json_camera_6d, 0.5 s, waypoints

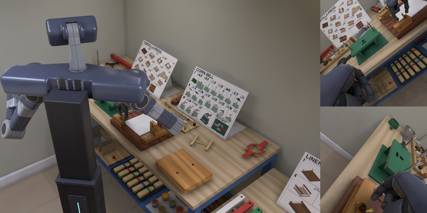R -217 54 1904, 1 82 57, -61 -44 65, 25, tips 15 19 124, 15 75 126, 6 44 74, -10 40 66, -21 39 59. L -645 -29 1804, -1 84 54, -79 33 -52, 9, tips 18 -30 107, 18 -64 108, 7 -44 74, -10 -40 66, -21 -39 60. Base. Camera 1172, 1 -84 -54
{"right": {"position": [-0.217, 0.054, 1.904], "rotation": [-0.791, 0.352, -0.501, -0.612, -0.443, 0.655], "gripper": 0.025, "thumb": [0.015, 0.019, 0.124], "index": [0.015, 0.075, 0.126], "middle": [0.006, 0.044, 0.074], "ring": [-0.010, 0.040, 0.066], "little": [-0.021, 0.039, 0.059]}, "left": {"position": [-0.645, -0.029, 1.804], "rotation": [0.616, 0.434, -0.658, -0.788, 0.327, -0.522], "gripper": 0.009, "thumb": [0.018, -0.030, 0.107], "index": [0.018, -0.064, 0.108], "middle": [0.007, -0.044, 0.074], "ring": [-0.010, -0.040, 0.066], "little": [-0.021, -0.039, 0.060]}, "base": [0.000, 0.000, 0.000]}

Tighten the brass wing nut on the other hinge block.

{"right": {"position": [-0.208, 0.062, 1.883], "rotation": [-0.791, 0.352, -0.501, -0.612, -0.443, 0.655], "gripper": 0.025, "thumb": [0.015, 0.019, 0.124], "index": [0.015, 0.074, 0.126], "middle": [0.006, 0.044, 0.074], "ring": [-0.010, 0.040, 0.066], "little": [-0.021, 0.039, 0.059]}, "left": {"position": [-0.645, -0.029, 1.804], "rotation": [0.616, 0.434, -0.658, -0.788, 0.327, -0.522], "gripper": 0.009, "thumb": [0.018, -0.030, 0.107], "index": [0.018, -0.064, 0.108], "middle": [0.007, -0.044, 0.074], "ring": [-0.010, -0.040, 0.066], "little": [-0.021, -0.040, 0.058]}, "base": [0.000, 0.000, 0.000]}
